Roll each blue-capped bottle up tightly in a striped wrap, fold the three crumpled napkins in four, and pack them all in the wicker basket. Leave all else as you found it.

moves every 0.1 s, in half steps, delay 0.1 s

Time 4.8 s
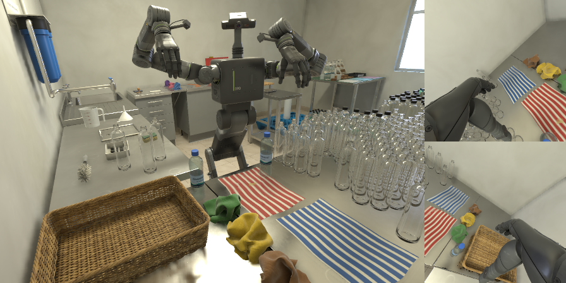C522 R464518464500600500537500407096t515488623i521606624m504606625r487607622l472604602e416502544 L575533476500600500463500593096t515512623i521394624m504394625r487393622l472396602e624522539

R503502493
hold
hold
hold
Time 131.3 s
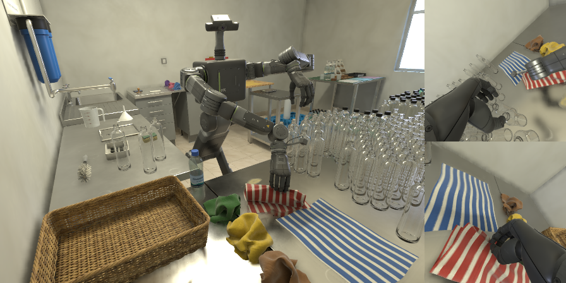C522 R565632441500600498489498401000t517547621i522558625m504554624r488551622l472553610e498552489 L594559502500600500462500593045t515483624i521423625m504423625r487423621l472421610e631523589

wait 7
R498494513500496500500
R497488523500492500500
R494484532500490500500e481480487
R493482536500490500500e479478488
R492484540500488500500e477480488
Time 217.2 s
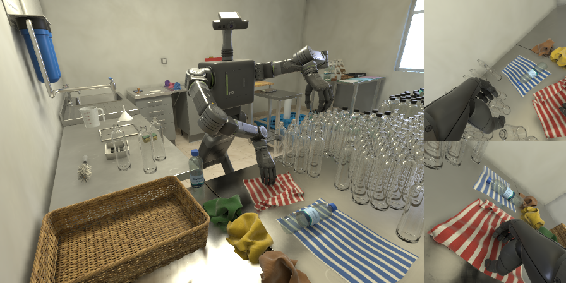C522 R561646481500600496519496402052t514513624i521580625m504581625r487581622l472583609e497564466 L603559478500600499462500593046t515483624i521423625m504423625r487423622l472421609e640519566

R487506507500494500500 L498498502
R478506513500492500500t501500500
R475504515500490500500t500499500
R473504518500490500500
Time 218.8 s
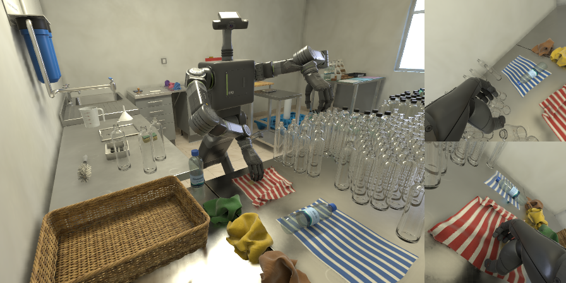C522 R547646492502600497540496408052t514514624i521580625m504581625r487581622l472583609e488564465 L603559478500600499462501593046t515483624i521423625m504423625r487423622l472421609e640519566

R483502518500496500500t500496500
R488490511
R494472501
R500454492t501500500e500468488
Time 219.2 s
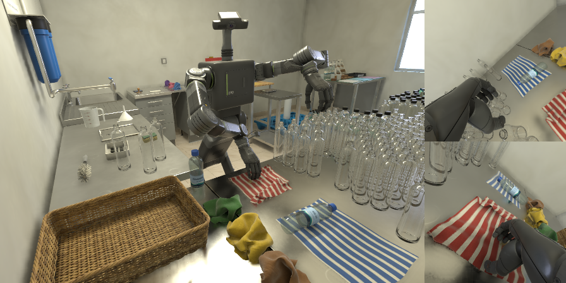C522 R544645495502600497542497409055t514511624i521580625m504581625r487581622l472583609e487565465 L603559478500600499462500593046t515483624i521423625m504423625r487423622l472421609e640519566

R505446485t501503500
R511450475
R517458464
R520468455
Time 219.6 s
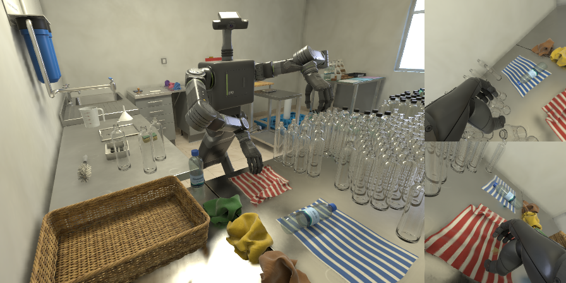C522 R546636491502600497542496409053t515513624i521580625m504581625r487581622l472583609e486559462 L603559478500600499462501593046t515483624i521423625m504423625r487423622l472421609e640519566

R522474449e490464490
R522482449e492466491
R522486449
R520490455
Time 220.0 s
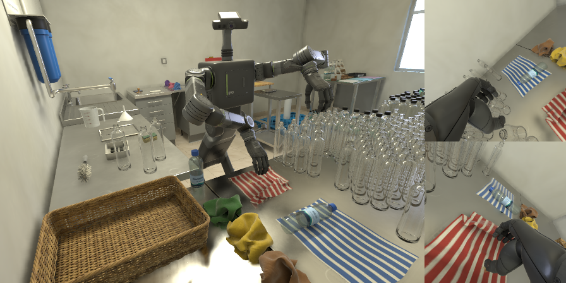C522 R551631481502600497542497409053t515513624i521580625m504581625r487581622l472583609e484552460 L603559478500600499462501593046t515483624i521423625m504423625r487423622l472421609e640519566

R517494462
R510496478
hold
hold
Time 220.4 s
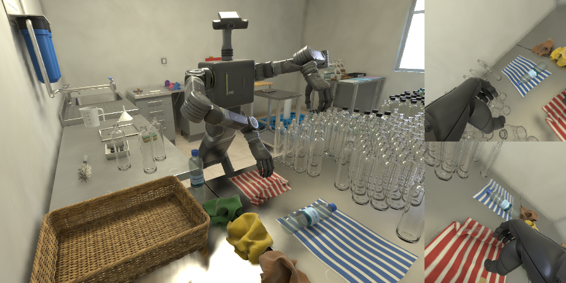C522 R554631474502600497542497409053t515513624i521580625m504581625r487581622l472583609e482549459 L603559478500600499462500593046t515483624i521423625m504423625r487423622l472421609e640519566

hold
R507500496498500500500t500499500i500501500r500501500l500501500
R516502489t500498500i500502500m500502500r500502500l500502500
R525504481498500498500
R528506478498500498500t500498500i500503500m500503500r500503500l500502500e518496500
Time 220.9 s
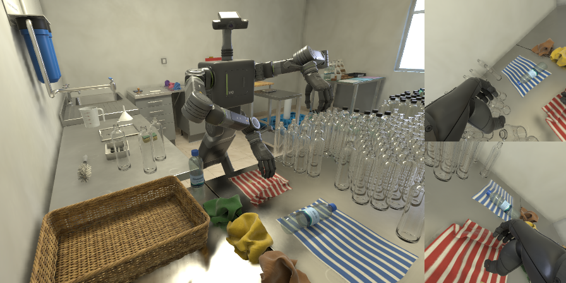C522 R556631472502600496542496409055t515512624i521581625m504582625r487582622l472584609e483549460 L603559478500600499462501593046t515483624i521423625m504423625r487423622l472421609e640519566

R530510476496500499500t500498500l500502500
R526514478496500499500t500498500i500502500m500502500r500502500l500502500
R520522486t500497500i500502500m500502500r500502500l500502500
R513530491
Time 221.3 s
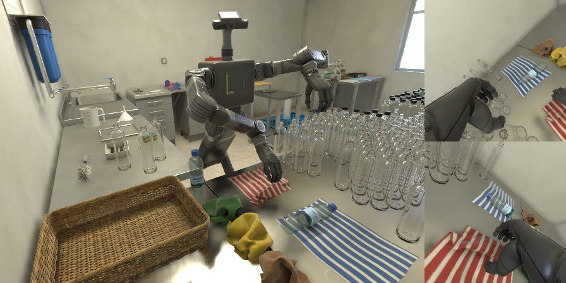C522 R561634467502600494542494409059t515510624i521584625m504584625r487585622l472587609e487550460 L603559478500600499462501593046t515483624i521423625m504423625r487423622l472421609e640519566

R505536495
R502538500
R498534502e507520507
R498530502e507516505
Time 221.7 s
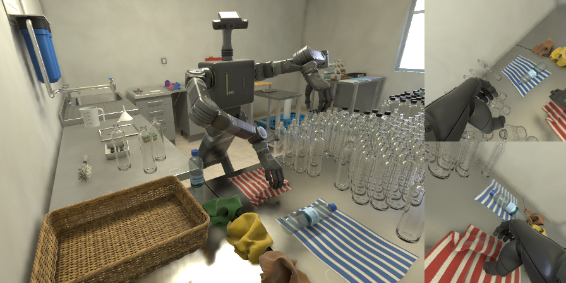C522 R563641466502600494542494409062t515508624i521585625m504585625r487586622l472588609e489555461 L603559478500600499462501593046t515483624i521423625m504423625r487423622l472421609e640519566

R498524500e507514505
R498522500t500498500i500503500m500503500r500503500l500502500e505514505
R500512500
R502506498t501498500
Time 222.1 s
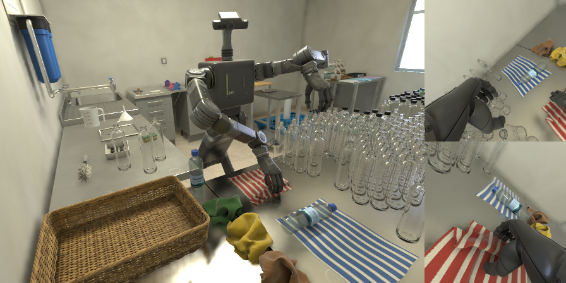C522 R563646466503600494542493409065t514507624i521587625m504587625r487587622l472590609e490557462 L603559478500600499462501593046t515483624i521423625m504423625r487423622l472421609e640519566

R501506496t501495500i500503500m500503500r500503500l500503499
R501506496500500500500t502496500i500502500m500502500r500502500l500502499
R499506496t502494500i500505500m500505500r500505500l500504498
R499506496500500500500t503496500i500502500m500502500r500502500l500502499
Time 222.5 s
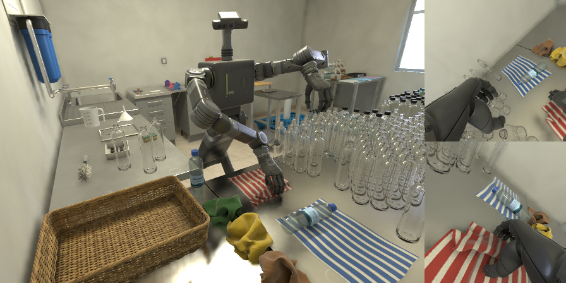C522 R564646465502600495542494409072t513503624i521590625m504590625r487590622l472592608e491557462 L603559478500600499462501593046t515483624i521423625m504423625r487423622l472421609e640519566

R499506496500500500500t503492500i500505500m500505500r500505500l500504499
R500506498500500500500t503495500i500502500m500502500r500502500l500500501
R500506498500500500500t503492500i500506500m500506500r500506500l500504498
R499506496t502496500i500503500m500503500r500503500l500503499
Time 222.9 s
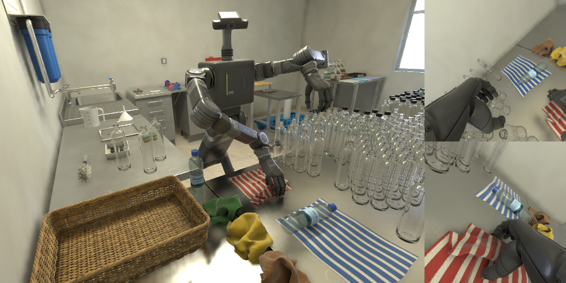C522 R564646464502600496542496409084t515495624i521595625m504594625r487595622l472595607e490557462 L603559478500600499462501593046t515483624i521423625m504423625r487423622l472421609e640519566

R499504496500500500500t502494499i500505500m500506500r500506500l500506497
R499504496
R501504496500500500500t501495498i499503500m500505500r500505500l500504498
R501504496t500499499m500502500r500502500l499503498
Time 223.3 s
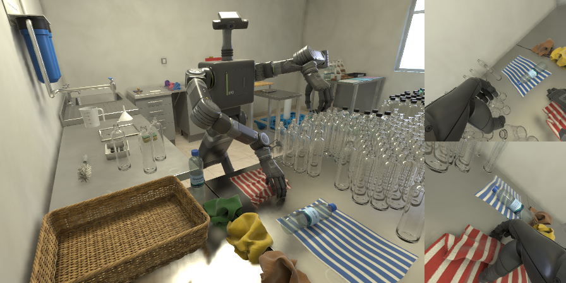C522 R564647463502600497542497409096t516488623i521601625m504601625r487602622l473599605e490557462 L603559478500600499462501593046t515483624i521423625m504423625r487423622l472421609e640519566

R502502498t500497498i500505499m500505500r500505500l499505497
R502502498500500500500
R500502498t500501500m501505500
Rt500505502m501503500
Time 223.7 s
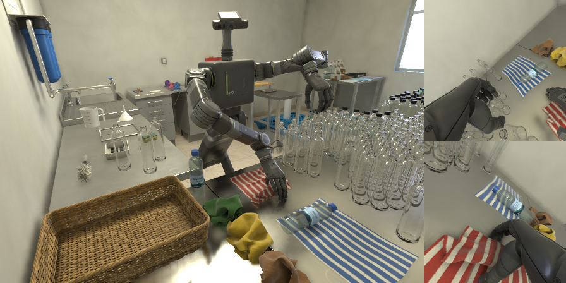C522 R565647462502600497542497409096t516485621i521605625m503605625r487607622l472604602e491557462 L603559478500600499462501593046t515483624i521423625m504423625r487423622l472421609e640519566

Rt499504503m501503500
Rt499504502
Rt499505502m500500501
Rt499504501m500498500
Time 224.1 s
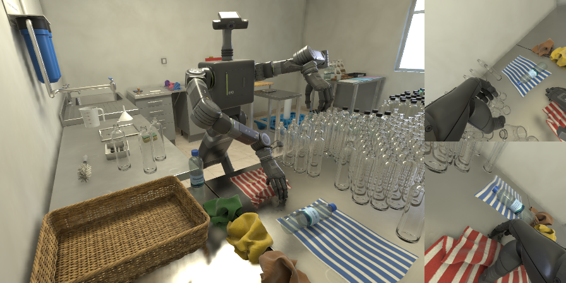C522 R565647462502600498542498409096t516487622i521605625m504608625r487607622l472604602e491557462 L603559478500600499462501593046t515483624i521423625m504423625r487423622l472421609e640519566

Rt499504501
Rt499504501
R498502500498500500500t499505501m499499500
hold
Rt500505501
Rt500505501
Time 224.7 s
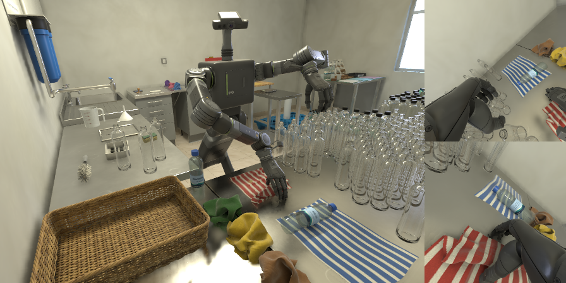C522 R565647462501600498542498409096t515489623i521605625m504606625r487607622l472604602e491557462 L603559478500600499462501593046t515483624i521423625m504423625r487423622l472421609e640519566

Rt500506501i500499500m500498500r501498500l500499501
R496496499t500503500i500501500m500499500r501499500l500500501
R496488499t500503501i500501500m500499500r500498500l500499501
R498478500t501501500
R500470502t500501501i500499500m500497500r500497500l500498501e499480494
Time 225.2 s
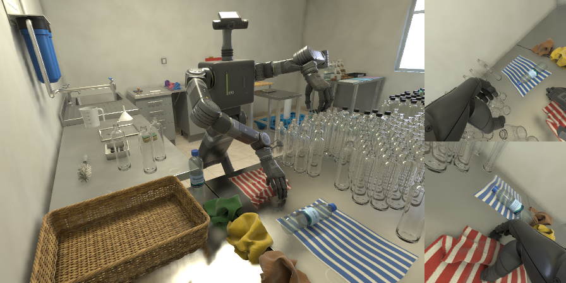C522 R565646461501600498542498409096t515493624i521604625m504605625r488605622l472603603e490556462 L603559478500600499462500593046t515483624i521423625m504423625r487423622l472421609e640519566

R501468504t500499501e501478494
R499472506t500502500i500496500m500497500
R503478514t500503500i500498500m500499500r500496500l500498501
R506484519502500502500t500509501i500497501m500499500r500494500l500496502
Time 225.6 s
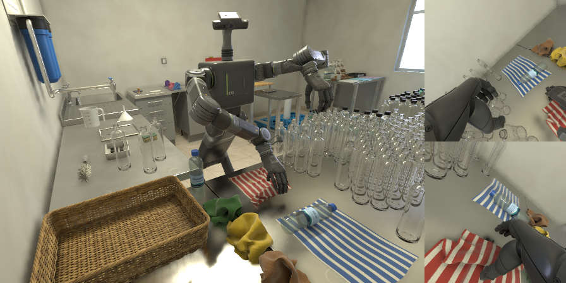C522 R565640462501600497542497409092t515494624i521600625m504602625r488603622l472601604e490553461 L603559478500600499462501593046t515483624i521423625m504423625r487423622l472421609e640519566

R507490525t500502500i500497500m500497500r500499500l500502499
R508492527t500504500i500495500m500495500r500496500l500499500
R506494529m500495500r500496500l500495502
R504496530t500504500i500496500m500493500r500494500
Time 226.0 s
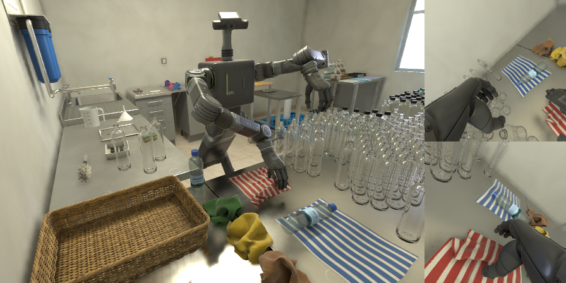C522 R567638467501600498542498409082t515500624i521595625m504598625r488597622l472599605e492553461 L603559478500600499462501593046t515483624i521423625m504423625r487423622l472421609e640519566

R499504525t500505500i500495500r500496500l500495503
R498512519502500500500t500505500i500495500m500495500r500496500l500493503
R496516511t500504500i500495500m500495500r500496500e509506504
R497516505t500504500i500495500m500495500r500496500e507508505
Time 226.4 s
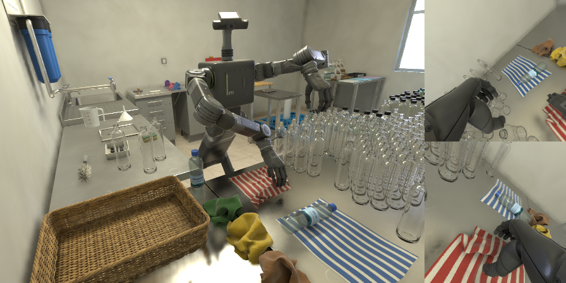C522 R567640471501600499542499409071t515505624i521590625m504591625r488591622l472591609e493554462 L603559478500600499462501593046t515483624i521423625m504423625r487423622l472421609e640519566

R498520502t500501500i500499500m500499500r500495500e507510505
R498526502t500509500i500496500m500498500r500497500
R498526502t500501500i500499500m500498500
R498522500t500501500m500499500
